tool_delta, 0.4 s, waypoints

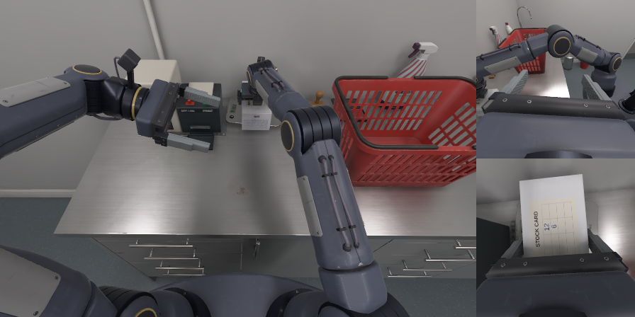R 68 559 726, 0 85 53, 100 0 -1, 110. L -57 308 335, 96 27 -9, -12 8 -99, 110. Camera 1542, 0 78 62, 100 0 0

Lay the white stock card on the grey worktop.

R527500459 L500500500500500500500
